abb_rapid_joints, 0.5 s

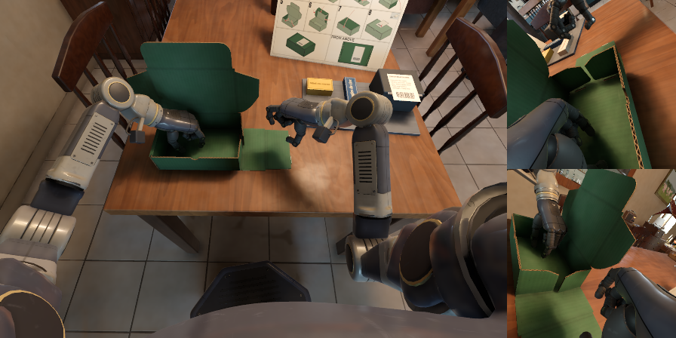R joints 37 18 -28 106 50 -85 -28, 477 -142 839, 9 32 -94, 78 56 27, 31, tips 16 15 107, 16 79 108, 6 43 75, -10 41 66, -22 39 60. L joints 34 51 -61 71 77 -81 -55, 514 105 777, -7 -3 -100, -18 98 -2, 23, tips 15 -21 124, 15 -73 126, 6 -44 74, -10 -40 66, -21 -39 59. Torso joints 494. Base. Head -9 60. Camera 95 -11 1338, 49 -8 -87, -16 -99 0
T_ROB_R: MoveAbsJ [37.5,18.5,-28.1,106.1,50.4,-84.5,-28.1], vmax, fine, tool0;
T_ROB_R: g_MoveTo 30.7;
T_ROB_R: Set_thumb [16.0,15.4,107.2];
T_ROB_R: Set_index [16.0,78.8,108.0];
T_ROB_R: Set_middle [6.1,43.5,74.5];
T_ROB_R: Set_ring [-10.3,40.6,65.6];
T_ROB_R: Set_little [-21.7,39.2,59.8];
T_ROB_L: MoveAbsJ [34.2,51.0,-60.7,71.3,77.3,-81.0,-55.5], vmax, fine, tool0;
T_ROB_L: g_MoveTo 22.5;
T_ROB_L: Set_thumb [15.3,-21.0,123.7];
T_ROB_L: Set_index [15.4,-73.1,125.6];
T_ROB_L: Set_middle [6.5,-43.8,73.8];
T_ROB_L: Set_ring [-9.6,-40.3,65.7];
T_ROB_L: Set_little [-21.4,-39.3,59.4];
Set_torso [494.1];
Set_base [0.0,0.0,0.0];
Set_head [-9.2,60.3];

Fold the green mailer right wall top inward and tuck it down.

T_ROB_R: MoveAbsJ [37.3,18.8,-33.0,108.9,38.5,-85.9,-40.5], vmax, fine, tool0;
T_ROB_R: g_MoveTo 30.8;
T_ROB_R: Set_thumb [16.2,15.4,107.4];
T_ROB_R: Set_index [16.0,78.9,107.9];
T_ROB_R: Set_middle [6.1,43.5,74.6];
T_ROB_R: Set_little [-21.3,39.2,59.1];
T_ROB_L: MoveAbsJ [34.1,50.1,-60.9,69.9,77.4,-80.3,-57.1], vmax, fine, tool0;
T_ROB_L: g_MoveTo 23.3;
T_ROB_L: Set_thumb [15.2,-20.2,124.7];
T_ROB_L: Set_index [15.0,-72.4,125.7];
T_ROB_L: Set_middle [6.2,-44.1,74.2];
T_ROB_L: Set_ring [-9.7,-39.6,65.6];
T_ROB_L: Set_little [-21.2,-39.3,59.4];
Set_torso [492.8];
Set_base [0.1,0.0,0.0];
